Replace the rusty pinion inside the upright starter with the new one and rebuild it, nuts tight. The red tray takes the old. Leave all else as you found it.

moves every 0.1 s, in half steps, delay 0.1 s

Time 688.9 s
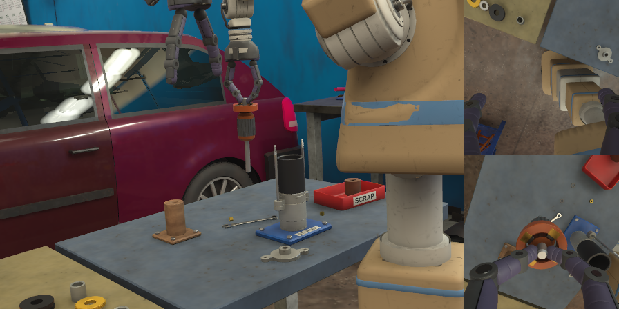C511 R508535620500600500591500458006t500489645i500512646e565456612 L485510482500600500544500590126t500575646i500426647e505437427

R544432431e539448480
R547430428e541446474
R546434425e540450470
R549434422e538458471
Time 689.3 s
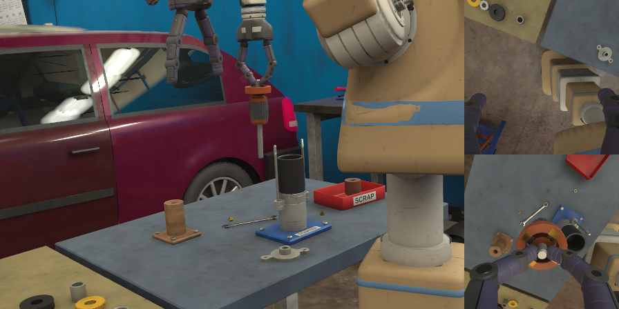C511 R518522606499600500591501458006t500489645i500512646e575445608 L485510482500600500544500590126t500575646i500426647e505437427

R549448422e537466475
R549466422e533470480
R542488434e522484491
R533504448e509498503
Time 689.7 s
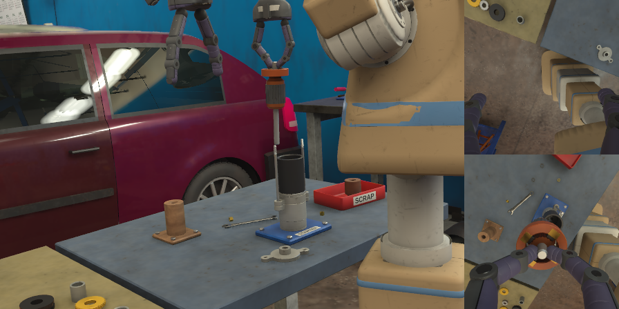C511 R528513590499600501591501458006t500489645i500512646e583439605 L485510481500600500544500590126t500575646i500426647e505437428

R517514470e497506508
R506514489e493508508
R501506496e494506504
R503498497e496502501
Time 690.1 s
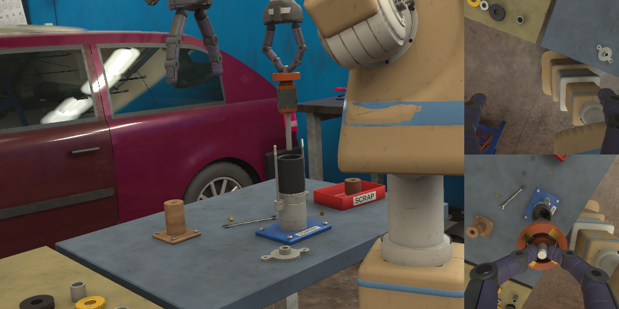C511 R530517585500600500591500458006t500489645i500512646e583440607 L485510482500600500544500590126t500575646i500426647e505437428

Re499500497
hold
hold
hold
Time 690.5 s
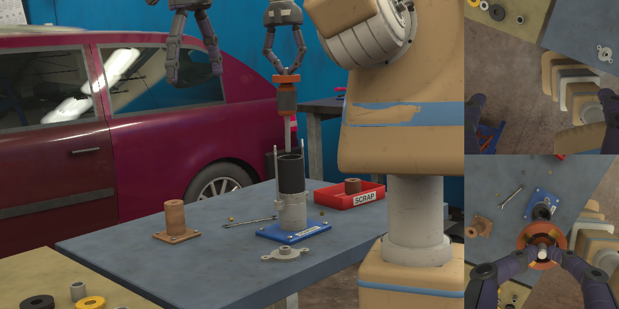C511 R531517585500600500591500458006t500489645i500512646e583440607 L485510481500600500544500590126t500575646i500426647e505437428

hold
R502492501
R501492503
hold
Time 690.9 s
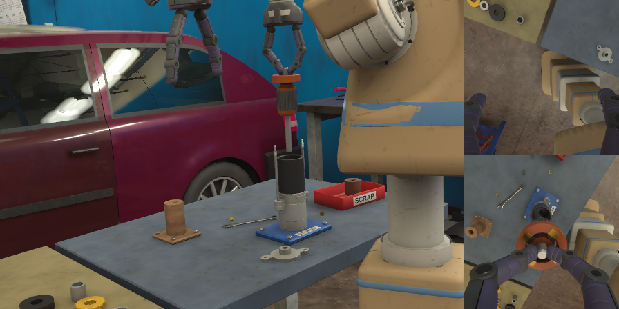C511 R531517585500600500591500458006t500489645i500512646e583440607 L485510481500600500544500590126t500575646i500426647e505437428

hold
hold
R501500496
R502508494
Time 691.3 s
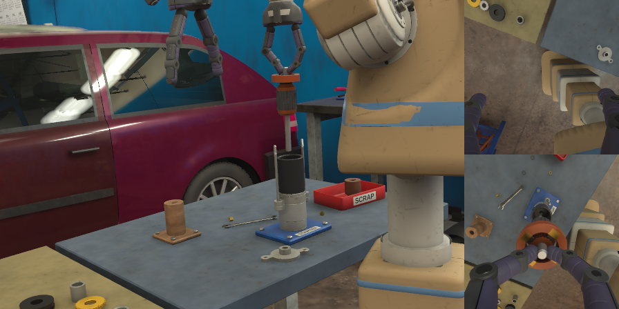C511 R530517585500600500591500458006t500489645i500512646e582440607 L485510481500600500544500590126t500575646i500426647e505437428

R503520492
R503530491
R503538492
R503542497
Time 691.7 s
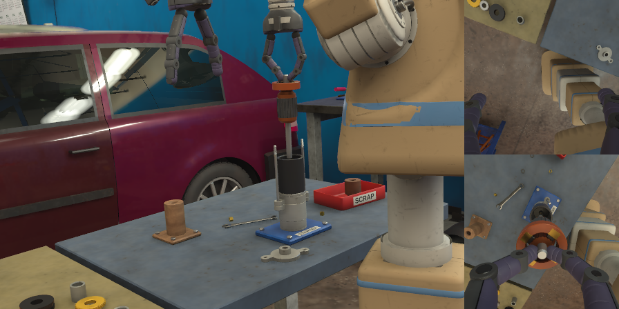C511 R530525584500600500591500458006t500489645i500512646e580443609 L485510481500600500544500590126t500575646i500426647e505437428

R504544499
R503540499
R503532499e483512505
R503522497
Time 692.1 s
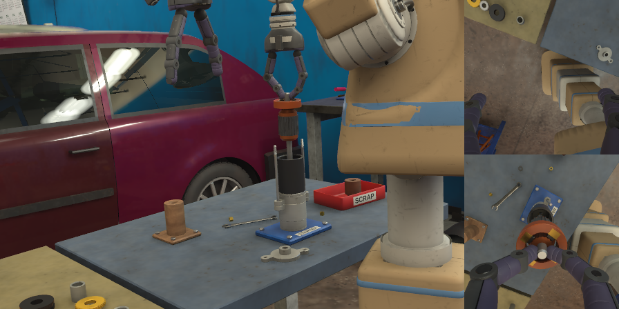C511 R530534584500600500591500458006t500489645i500512646e576448612 L485510482500600500544500590126t500575646i500426647e505437428

R503514497
R503510499
hold
hold
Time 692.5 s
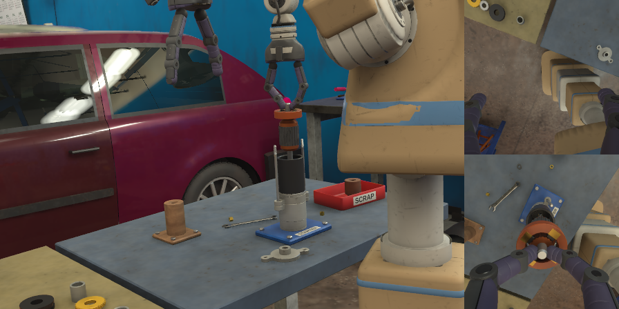C511 R530539584500600500591500458006t500489645i500512646e574449613 L485510481500600500544500590126t500575646i500426647e505437428

hold
hold
hold
R503496499
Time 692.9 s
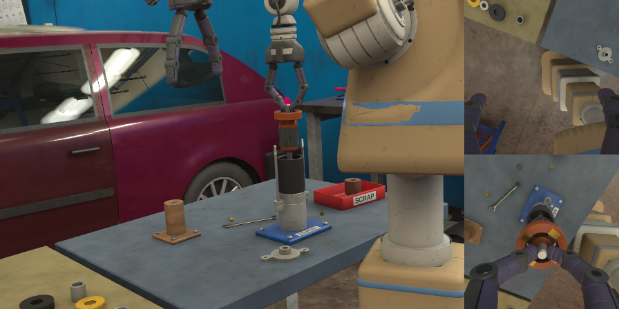C511 R531539584500600500591500458006t500489645i500512646e574449613 L485510481500600500544500590126t500575646i500426647e505437428

R503502499
R503504499
R503504499
R503504499
